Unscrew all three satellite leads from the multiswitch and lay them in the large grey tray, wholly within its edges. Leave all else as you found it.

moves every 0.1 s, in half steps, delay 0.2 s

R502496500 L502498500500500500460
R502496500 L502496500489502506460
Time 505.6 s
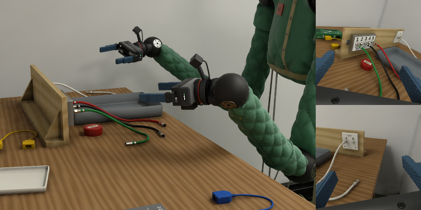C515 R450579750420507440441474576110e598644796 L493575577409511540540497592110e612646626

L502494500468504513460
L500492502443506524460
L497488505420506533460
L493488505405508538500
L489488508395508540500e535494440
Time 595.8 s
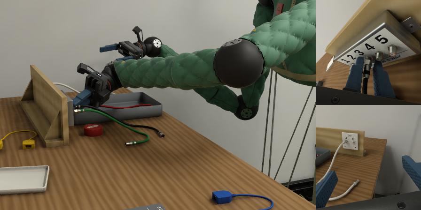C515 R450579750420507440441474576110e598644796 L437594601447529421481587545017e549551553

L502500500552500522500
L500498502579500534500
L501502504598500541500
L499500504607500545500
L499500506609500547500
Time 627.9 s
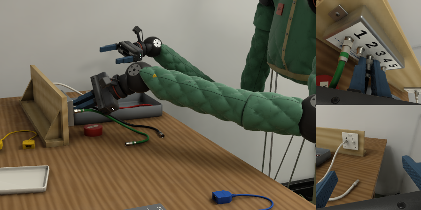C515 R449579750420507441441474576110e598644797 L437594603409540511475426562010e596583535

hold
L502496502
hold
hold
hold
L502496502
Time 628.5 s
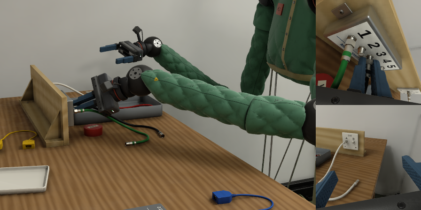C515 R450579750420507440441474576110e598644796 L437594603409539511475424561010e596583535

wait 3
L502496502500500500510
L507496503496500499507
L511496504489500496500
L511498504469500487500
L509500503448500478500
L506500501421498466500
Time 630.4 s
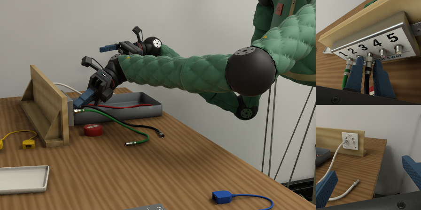C515 R449579750420507440441474576110e598644796 L438594601444536425477580555017e551553551

L500496500496500499500
L502496500500500500500
hold
L502498500502500500483
L502498500509500505500
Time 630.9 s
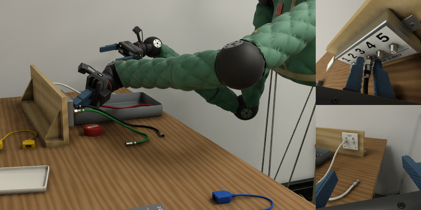C515 R450579750420507440441474576110e598644796 L438594601447529421481587545017e549552552

L502498500522500511500
L502500502552500522500
L500502502579500534500
L500502502598500543500
L501502504605498546500
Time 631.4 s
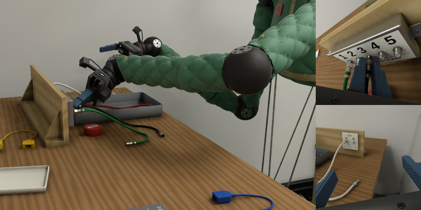C515 R450579750420507440441474576110e598644796 L437594601441547435470563572011e558557547

L501500504609498545500
L501500506607498545500
L501498506604496544500
L503496508602496542500
L505496507582498533500
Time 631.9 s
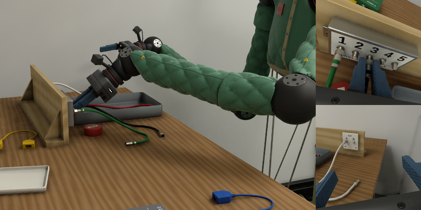C515 R450579749420507440441474576110e598644796 L437594603418556490465464586011e584573535

L507496505557498523500
L505496505528500512500
hold
hold
hold
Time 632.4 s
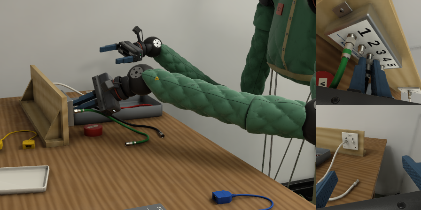C515 R450579750420507441441474576110e598644797 L438594604409540512475424560010e597583535

L515494508496500499500
L529486514489500498500
L533468515474500490500
L528450512456500481500
L529432514445500477500
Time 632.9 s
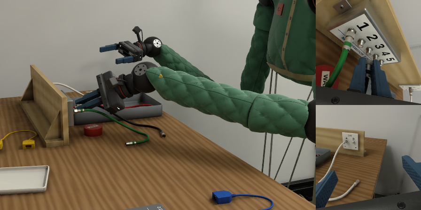C515 R450579749420507440441474576110e598644796 L442591605410543508473431567010e597580533

L529422515441500473500
L527410518445500475500
L522396521452500480500
L516388526463498484500
L511390531471498486500
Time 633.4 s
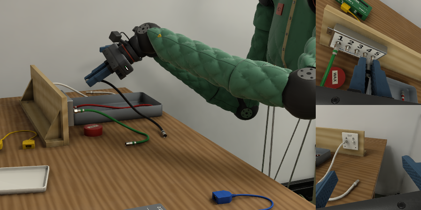C515 R450579749420507440441474576110e598644796 L449571609420558483463476590010e581561532

L504398546476500490500
L497408565480500491500
L486438587487498494500
L478466601491496495500
L475494606
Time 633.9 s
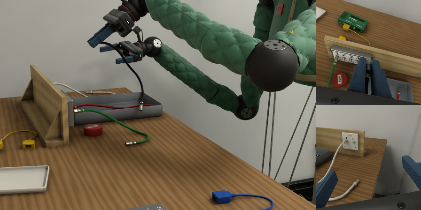C515 R450579750420507441441474576110e598644796 L448547623426560470461498592010e560549541

L474502602
L479506582
L487502557500498502500
L496500527
L502498510
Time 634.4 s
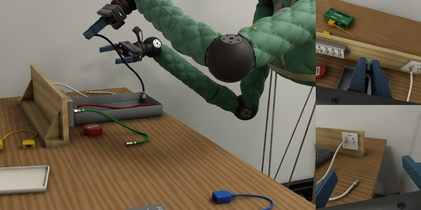C515 R449579750420507440441474576110e598644796 L442548645427560467459500591010e543549559

hold
hold
hold
hold
hold
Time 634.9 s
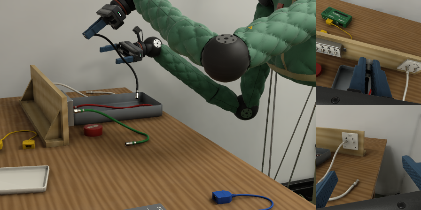C515 R450579750420507440441474576110e598644796 L442548647427560467459500591010e542549560

hold
hold
hold
hold
hold
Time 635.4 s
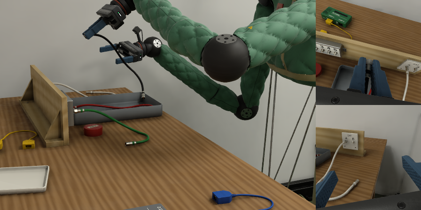C515 R450579750420507440441474576110e598644797 L442548647427560467459500591010e542549560

hold
hold
hold
L502502498
L502522498500500498500
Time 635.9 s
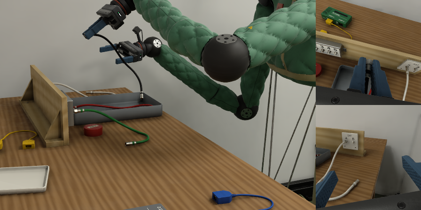C515 R450579750420507440441474576110e598644796 L442548647427560467459500591010e542549560

L500546498502500498500e509534505
L496574499502500498500
L491596497502500498500
L484606499501500496500
L476606500503502495500
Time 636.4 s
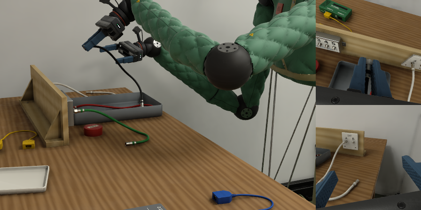C515 R450579750420507440441474576110e598644796 L441563647428561467459500591010e544557560

L468604503503502495500
L464604506503500495500
L469602507503500493500
L475600506503500493500
L485588505
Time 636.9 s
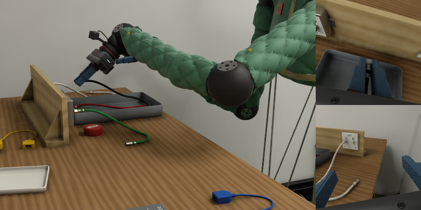C515 R450579750420507440441474576110e598644796 L432591648431566469459500591010e546568565

L493568505502502498500
L499546504
L498528502
L500512500502500500500
hold
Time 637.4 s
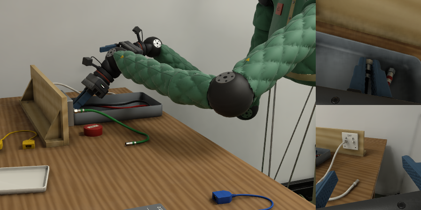C515 R450579750420507440441474576110e598644796 L429609649433568470460500592010e547575569

hold
hold
hold
L502498500500500500514
L502496500
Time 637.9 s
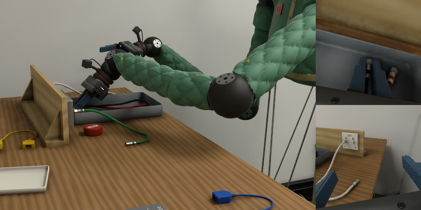C515 R450579750420507440441474576110e598644796 L429609649433569471460500592010e547575569

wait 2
L502496498
L502494498
L504480499
L506460501
L512438498498500500500
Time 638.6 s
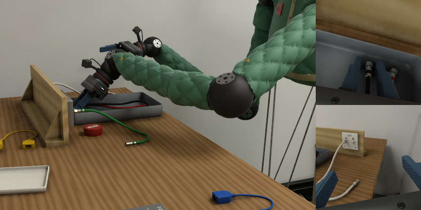C515 R450579750420507440441474576110e598644796 L429609649433569471460500592024e547574569

L519418491
L527418467496500501500
L534434438492500501500
L539456415488502502500
L543466404486502502500
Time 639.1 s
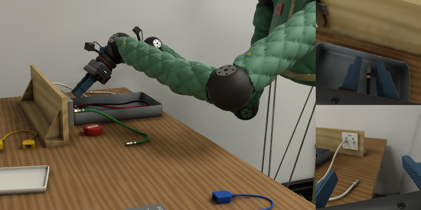C515 R450579750420507440441474576110e598644796 L433592645433568469460502592024e548567561

L543470404486502500500
L541472404486502500500
L539474404486502500500
L540476400482502499500
L534486409468500493500
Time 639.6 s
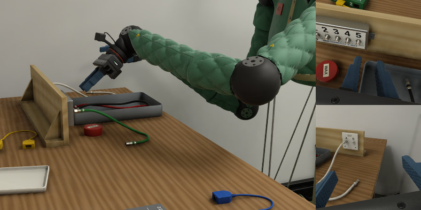C515 R450579750420507440441474576110e598644797 L444584620431563463462513592024e563559542

L519506428453500483500
L501522447442500477500
L490528465439500476500
L486530474441500475500
L483530470443500477500
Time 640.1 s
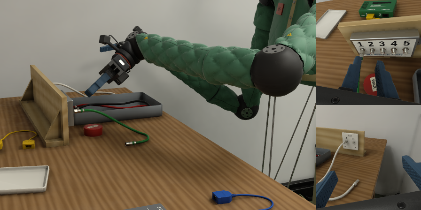C515 R450579750420507441441474576110e598644796 L448585600438552441467550580024e564551539

L481526469454500481500
L482520466472498488500
L485512472487500494500
L489508480496500499500
L494504487
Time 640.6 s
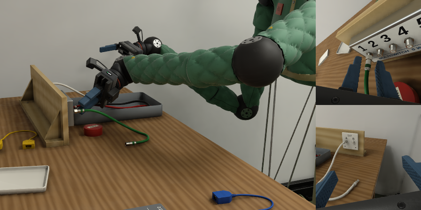C515 R450579750420507440441474576110e598644796 L443592592445535424478581553024e558548543

hold
hold
hold
hold
L500498500511500504476
L500498502524500510500
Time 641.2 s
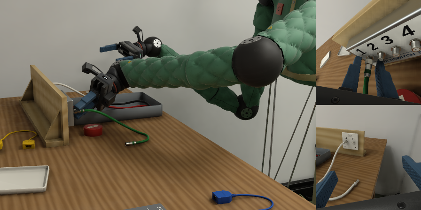C515 R450579750420507440441474576110e598644796 L442594590445534424478582553024e558548543

L500500502552500522500
L501500504581502533500
L501500504598500541500
L501500504605500546500
L501498504607498547500
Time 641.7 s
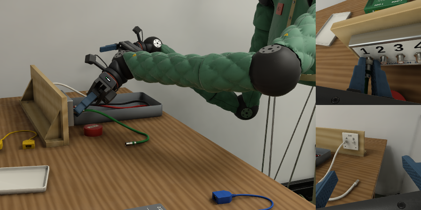C515 R450579750420507440441474576110e598644796 L441594590435557450465536586011e572555535

L501498506609498545500
L503496506604496544500
L503494506600496540500e583552486
L507494505578498532500
L509494505554498521500
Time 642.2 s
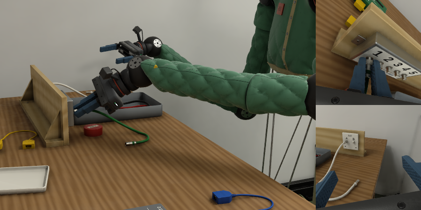C515 R450579749420507440441474576110e598644797 L441594592412546505471437572010e598568526

L509496505530498509500
hold
L509496505502500500500
hold
L502496502
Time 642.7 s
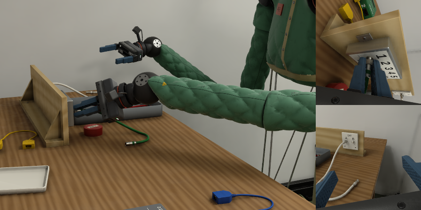C515 R449579750420507440441474576110e598644797 L441594592407534515478418553010e604574527

hold
hold
hold
L500496502
hold
hold
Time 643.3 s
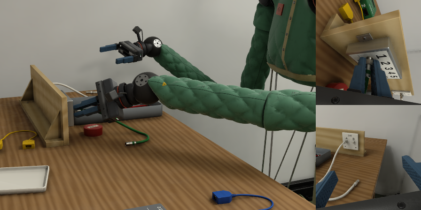C515 R450579749420507440441474576110e598644796 L441594592407535515478418553010e604574527

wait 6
L505496503496500499510
L511498502489500496507
L513498504469500487500
L515500506448500478500
L515500506422500468500
L515498504404500461500
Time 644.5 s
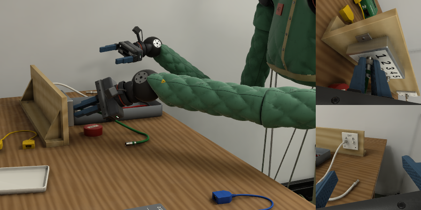C515 R449579750420507441441474576110e598644797 L441594592410542509473429565010e599568526

L506496501396500456500
L504498499389500453500
L499496496389500451500
L497494494389498451500
L495492495397498456500
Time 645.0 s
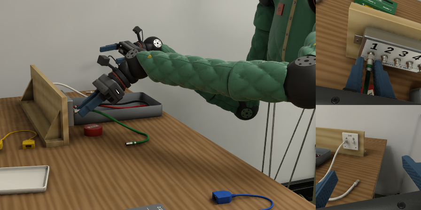C515 R450579749420507440441474576110e598644796 L443595591429558460463517591017e575554533

L495490497408498460500
L497490496443498475500
L500494498476498490500
hold
hold
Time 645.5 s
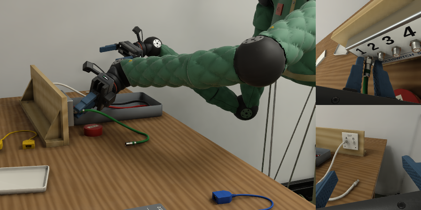C515 R449579750420507440441474576110e598644796 L441594590445535424478581554017e558548543

hold
hold
L502498502511500504483
L502498502524500510500
L502500502552500522500
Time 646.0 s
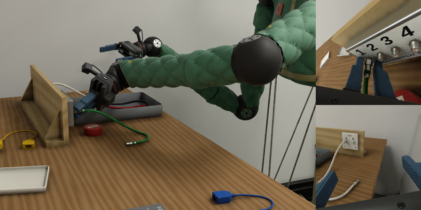C515 R450579750420507440441474576110e598644797 L441594590445536425477580555017e558548543

L501500504581500533500
L501502504598500543500
L501500504605500546500
L501500506611498547500
L501498506607496545500
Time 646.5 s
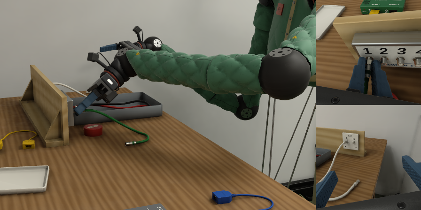C515 R450579749420507440441474576110e598644796 L441594591429560462463515592012e577557532

L501496508602496542500
L503494508598498539500e581548487
L505494507581498533500e564544494
L509494505558498523500e543544505
L509496505530500511500
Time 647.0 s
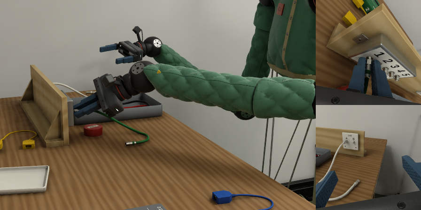C515 R450579750420507440441474576110e598644797 L441594592409541510475427563012e601569526

hold
hold
hold
L509498505495500497510
L511498504489500494505
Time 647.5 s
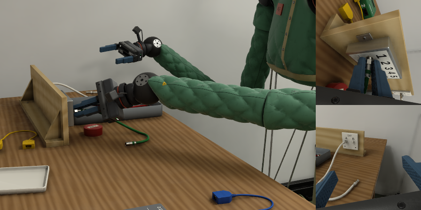C515 R450579750420507440441474576110e598644797 L441594592407534515478418553012e604573526

L511498504469500487500
L507498505448500478500
L505500503422500468500
L504500501404498461500
L504498499394500457500
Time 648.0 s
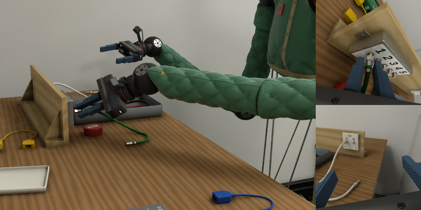C515 R450579749420507441441474576110e598644796 L443594592414550499468446578017e596563525

L506496497391500453500
L503494495389498451500
L499494496387498452500
L493494495397498456500
L493492495413498462500
